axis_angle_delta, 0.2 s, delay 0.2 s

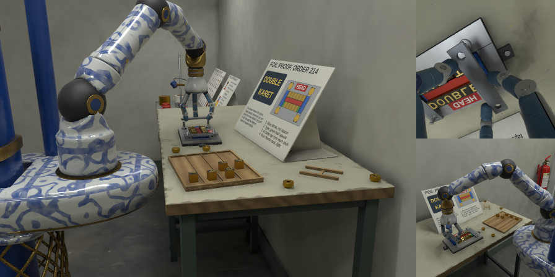R 383 456 65, -1 0 -100, 85 53 -1, 53, tips 0 -46 147, 9 5 148, -40 25 146. Base. Camera 236 -938 359, 13 96 -26, 99 -14 -2

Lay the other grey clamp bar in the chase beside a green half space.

position: -0.2 -0.3 -0.5; rotation: 0.17 0.17 -0.97 2.1; gripper: 3.9; thumb: 0.0 0.3 0.0; index: -1.2 -0.8 -0.7; middle: 0.6 0.3 0.0
base: 0.0 0.0 0.0
